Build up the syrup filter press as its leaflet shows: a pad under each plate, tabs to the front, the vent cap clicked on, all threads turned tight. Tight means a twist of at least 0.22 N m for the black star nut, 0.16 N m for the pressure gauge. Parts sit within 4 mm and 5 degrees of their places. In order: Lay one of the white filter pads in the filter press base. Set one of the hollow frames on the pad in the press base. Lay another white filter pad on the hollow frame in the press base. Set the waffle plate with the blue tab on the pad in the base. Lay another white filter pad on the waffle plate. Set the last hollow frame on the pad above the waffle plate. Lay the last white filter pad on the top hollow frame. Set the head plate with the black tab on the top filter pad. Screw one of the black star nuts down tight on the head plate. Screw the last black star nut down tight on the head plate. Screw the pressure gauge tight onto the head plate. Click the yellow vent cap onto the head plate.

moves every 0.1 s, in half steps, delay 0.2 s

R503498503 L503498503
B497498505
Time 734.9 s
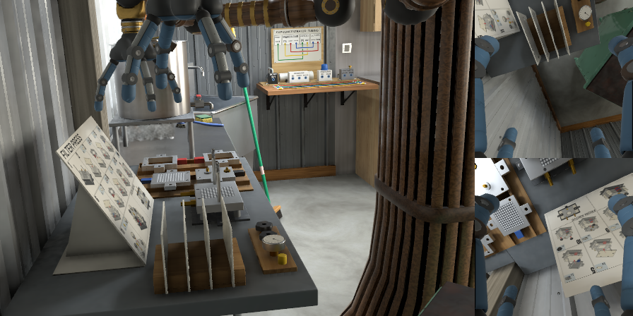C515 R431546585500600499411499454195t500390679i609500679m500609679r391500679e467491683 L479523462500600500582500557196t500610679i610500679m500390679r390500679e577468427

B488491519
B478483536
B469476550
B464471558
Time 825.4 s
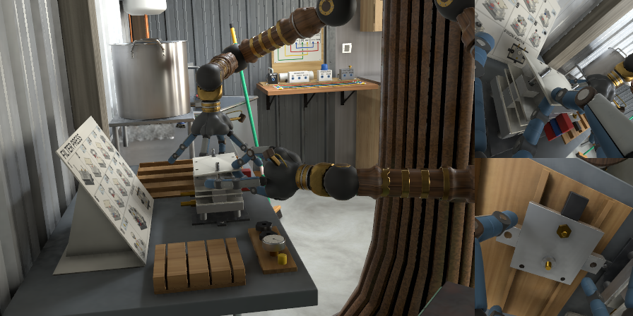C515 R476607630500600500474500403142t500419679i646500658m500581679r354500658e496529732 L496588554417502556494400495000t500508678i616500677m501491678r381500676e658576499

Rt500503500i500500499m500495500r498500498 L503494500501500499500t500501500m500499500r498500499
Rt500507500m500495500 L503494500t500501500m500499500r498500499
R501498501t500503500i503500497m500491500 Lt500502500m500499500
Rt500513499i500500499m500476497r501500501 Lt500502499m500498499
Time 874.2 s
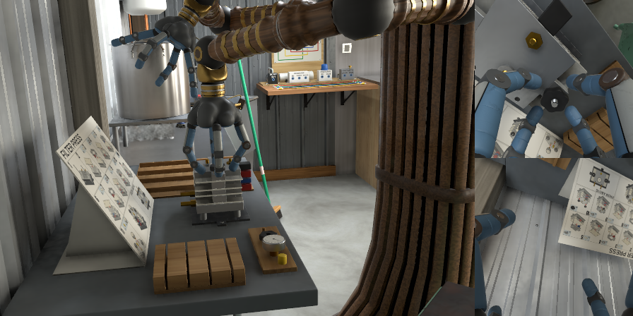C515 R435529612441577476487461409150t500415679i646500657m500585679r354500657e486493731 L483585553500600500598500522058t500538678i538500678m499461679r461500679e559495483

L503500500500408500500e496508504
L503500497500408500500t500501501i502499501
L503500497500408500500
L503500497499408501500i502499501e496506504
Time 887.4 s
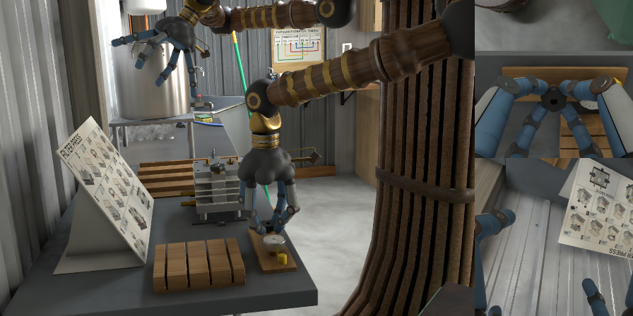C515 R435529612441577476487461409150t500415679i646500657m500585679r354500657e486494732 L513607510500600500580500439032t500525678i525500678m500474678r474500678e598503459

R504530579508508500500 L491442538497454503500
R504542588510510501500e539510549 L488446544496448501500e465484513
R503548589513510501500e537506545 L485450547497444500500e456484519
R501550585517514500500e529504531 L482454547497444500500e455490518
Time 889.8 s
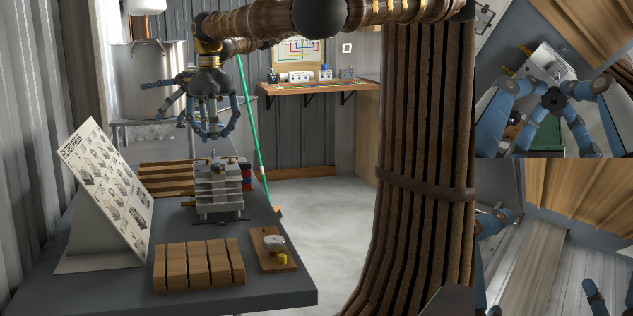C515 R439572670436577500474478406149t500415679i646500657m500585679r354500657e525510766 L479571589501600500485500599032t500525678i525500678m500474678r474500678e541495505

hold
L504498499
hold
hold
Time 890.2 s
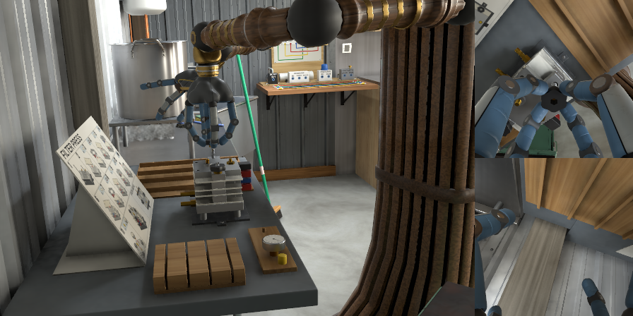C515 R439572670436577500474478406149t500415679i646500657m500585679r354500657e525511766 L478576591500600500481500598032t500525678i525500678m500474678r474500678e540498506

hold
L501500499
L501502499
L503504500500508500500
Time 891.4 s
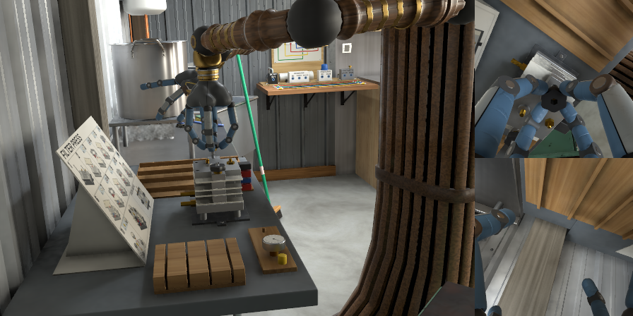C515 R439572670436577500474478406149t500415679i646500657m500585679r354500657e525510766 L478579591500600500502500600032t500525678i525500678m500474678r474500678e540499507

L503508500
L503508500e497504506
L503510500501500501500e497502506
L503506500501520501500t500486493i481501491m501519490r518500491e499498501
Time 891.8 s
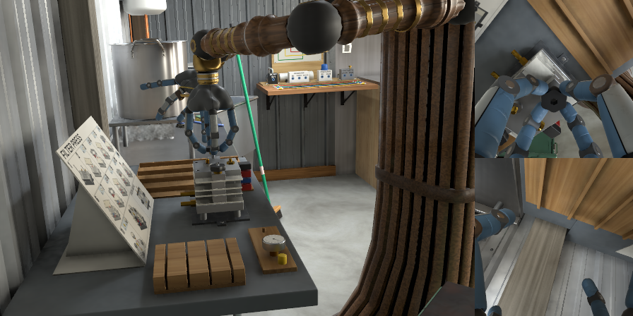C515 R439572670436577500474478406149t500415679i646500657m500585679r354500657e525510766 L478581591501600500481500598032t500525678i525500678m500474678r474500678e540502507

L503502500500560500500
L503500500500586500500e496498507
L503500500501594501500
L503500500501594501500e497492503
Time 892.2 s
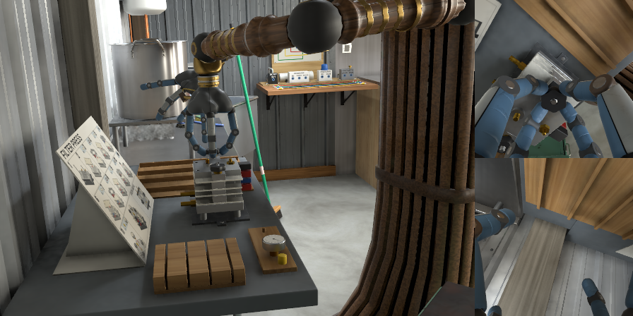C515 R439572670436577500474478406149t500415679i646500657m500585679r354500657e525511766 L478583591500600500502500600032t500525678i525500678m500473678r474500678e540501507

L503500500500594500500
L503500500500592500500e494494509
L501500499500592500500
L501500499500594500500e497490503
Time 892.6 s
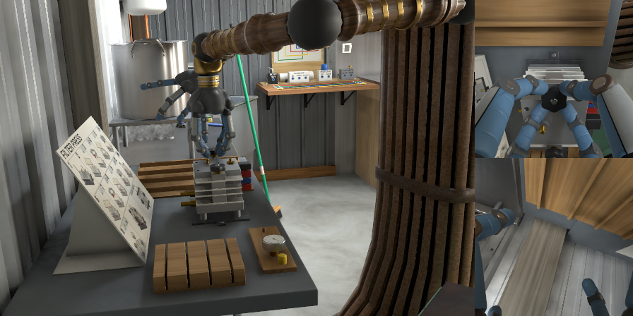C515 R439572670436577500474478406149t500415679i646500657m500585679r354500657e525511766 L479583591500600500568500573032t500525678i525500678m500474678r473500678e540500507

L501500499501594501500
L500500500500592503500
L500500500499592501500e496494507
L500500500500594500500
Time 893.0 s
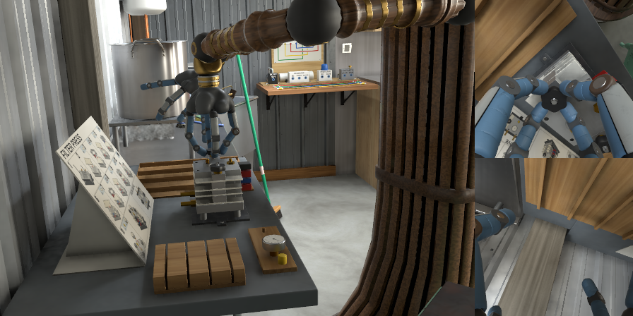C515 R439572670436577500474478406149t500415679i646500657m500585679r354500657e525511766 L479583591500600501599500511032t500525678i525500678m500474678r473500678e540498507

L500500500500594500500e496496507
L500498500501592501500
L501500501501592501500e497492503
L501500501500594503500
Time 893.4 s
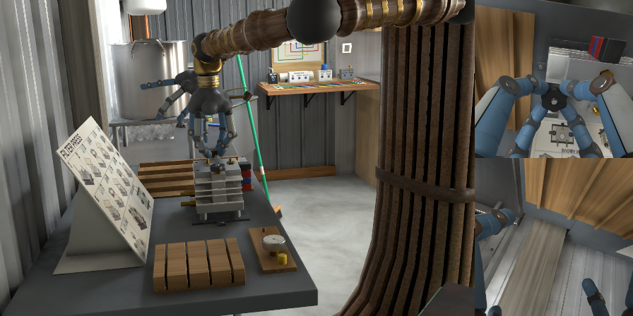C515 R439572670436577500474478406149t500415679i646500657m500585679r354500657e525510766 L479583591501600500582500442032t500525678i525500678m500474678r474501678e540496508

L501498501500594503500
L501498501500594500500e497496506
L501498501500594500500
L500500503501592501500e496498507
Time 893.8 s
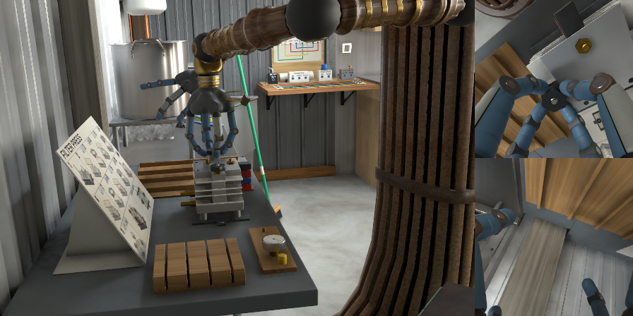C515 R439572670436577500474478406149t500415679i646500657m500585679r354500657e525511766 L479583591500600500524500403032t500525678i525500678m500474678r474500678e539496507

L501498501501592501500
L501498501501594501500t500486492i480501489e499496501
L501498501501594501500
L501498501501592501500e499500504
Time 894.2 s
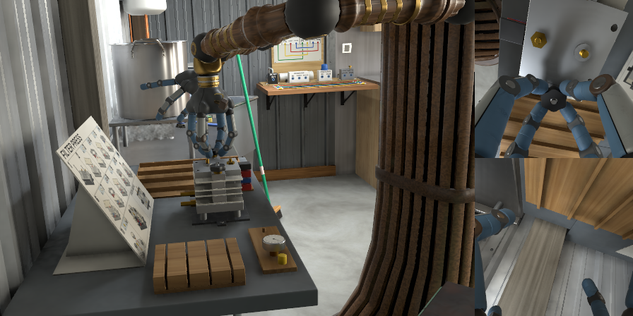C515 R439572670436577500474478406149t500415679i646500657m500585679r354500657e525510766 L479583591501600500454500411032t500525678i525501679m501474678r474500678e539494508

L501498501501592501500
L503498503501594501500e496502507
L503498503501594501500
L503498503501594501500e496500507
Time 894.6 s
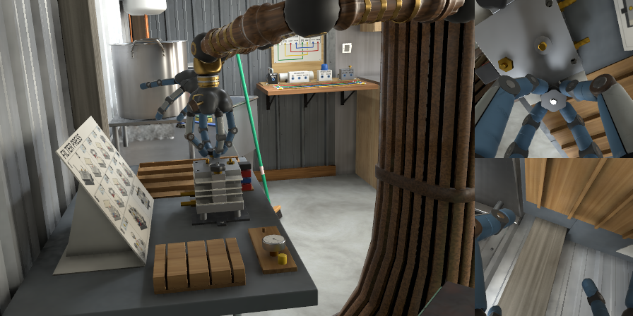C515 R439571670436577500474478406149t500415679i646500657m500585679r354500657e526510766 L478583591500600500407500464032t500525678i525501678m501474678r474500678e539493508

L503498503500594500500
L503498503501592501500e496498504
L503498503501586501500t500490495i485500493m500515493r513501494
L503498500500552500500t500497499i495500498m500505498r504500498
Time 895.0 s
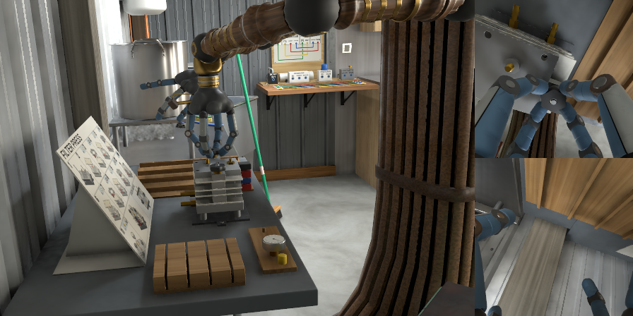C515 R439571670436577500474478406149t500415679i646500657m500585679r354500657e526510766 L478583591500600500406500535032t500525678i525500678m501474678r474499678e539493508

L503498500501514499500t500501500i501500500m500499500r499500500
L504500501503496500500t500501500r499500500
L506500500501486501500t500502500i502501500m500499500r499500500
L504500499500454500500t500502500i502501500m500498500r498500500e496500507
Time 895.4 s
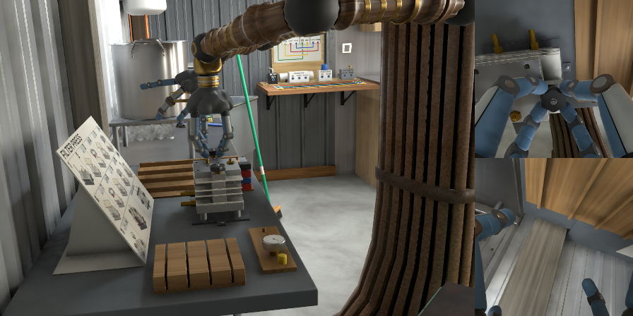C515 R439572670436577500474478406149t500415679i646500657m500585679r354500657e525511766 L478583591500600500428500569034t500526678i527500679m501472678r473499678e539493508

L503500500500422500500t500506500i507500500m499494500r494500500
L503500500500410500500t500511500i512499499m499490500r490501500e497506506
L504500499500408500500m499491500
L504498499500408500500i506499501m499495501r494501501e497504506
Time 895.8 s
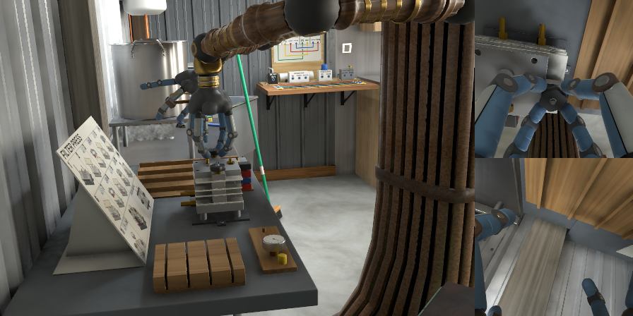C515 R439572670436577500474478406149t500415679i646500657m500585679r354500657e525510766 L478583591500600500409500541040t500529678i530501679m501469678r470499678e539493508

L504498499500408500500i501500501
L501498499500408500500t500500501e496504507
L503500500500408500500
L503496500500408500500e499500501
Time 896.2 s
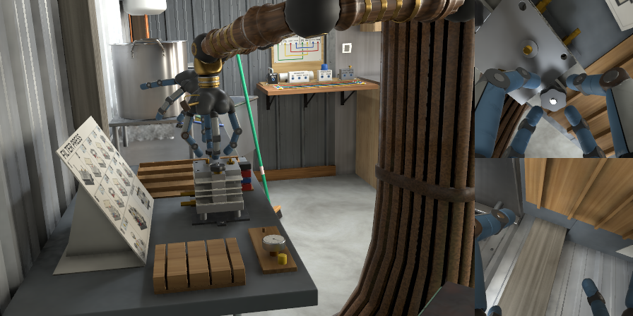C515 R439572670436577500474478406149t500415679i646500657m500585679r354500657e526510766 L479583591500600500404500471058t500539678i540500679m500461679r462500679e539494508

L504498499500408500500
L504498499500408500500
L503496500500408500500e499508504
L504498499500408500500e497502506
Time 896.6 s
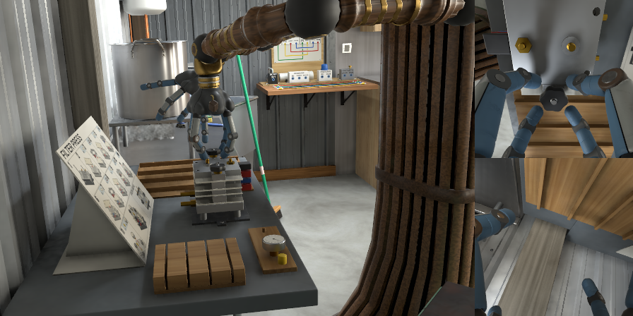C515 R439572670436577500473478406149t500415679i646500657m500585679r354500657e525511766 L479584591500600500447500415058t500538679i539500679m500461679r462500679e539494507

L503500500500408500500
L503500500501410499500e496506507
L501498499500410500500
L503498497500408500500
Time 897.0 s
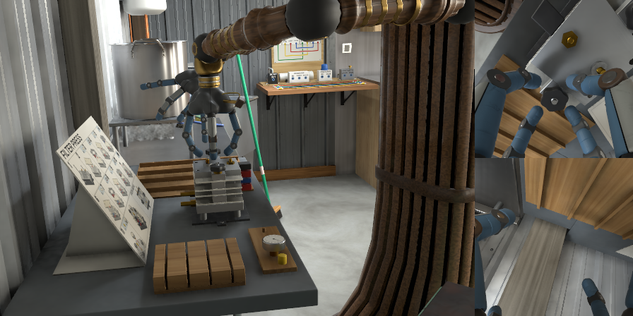C515 R439572670436577500474478406149t500415679i646500657m500585679r354500657e525510766 L479583591500600500516500401058t500538679i539500679m500461679r462500679e540496507

L504498499500408500500e497510506
L503498500500408500500e496502507
L503498500500408500500
R503498500 L504498499500408500500e499512504
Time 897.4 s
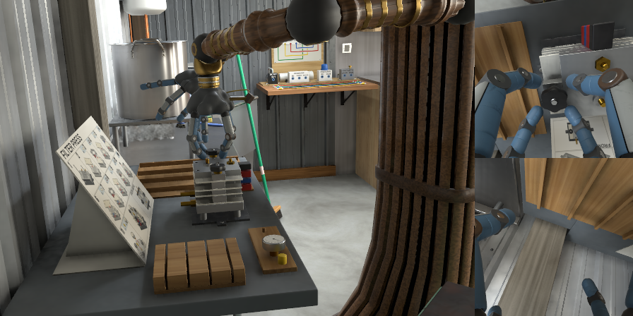C515 R439572670436577500474478406149t500415679i646500657m500585679r354500657e525510766 L479583591500600500577500436058t500538679i539500679m500461679r462500679e540497507

L504498499500408500500e499508504
L503498500501408501500
L503500500501408501500e500508500
L504500499500408500500
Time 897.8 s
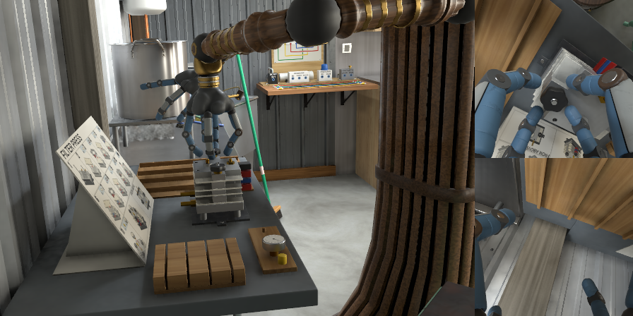C515 R439572670436577500474478406149t500415679i646500657m500585679r354500657e526510766 L479583591500600500600500502058t500538679i539500679m500461679r462500679e540498507

L504498499500410500500e499508504
L503496500500410500500
L501498499500408500500e500510503
L504500499500408500500t500499500i499500500m500501500
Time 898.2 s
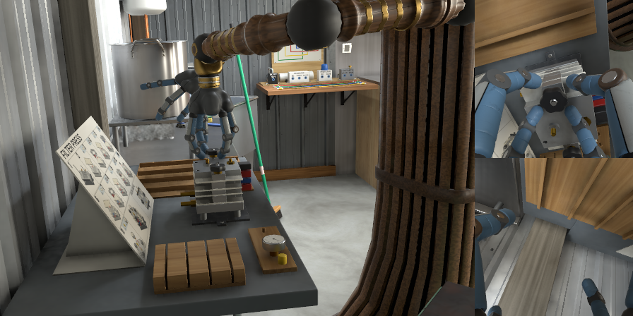C515 R439572670436577500474478406149t500415679i646500657m500585679r354500657e525510766 L479583591500600500574500567058t500538679i539500679m500461679r462500679e540500507

L503498500500408500500t500493500i494500500m500507500r506500500e499508504
L503498500500408500500t500488500i488500500m500512500r512500500
L501498499500430500500t500489500i488500500m500512500r512500500
L504500499500468500500t500495498i493500498m500507497r506500498
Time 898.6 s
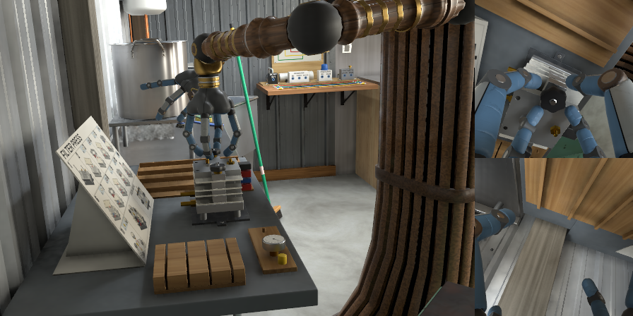C515 R439572670436577500474478406149t500415679i646500657m500585679r354500657e525510766 L479584591500600500512500599054t500537679i537500679m500463679r462500679e540502507

L504498499t500498499i498500499m500502499r502500499
Lt500496498i495500498m500506497r504500498
Lt500490497i487500495m500514495r512500496
Lt500486493i480500490m500521490r520500490
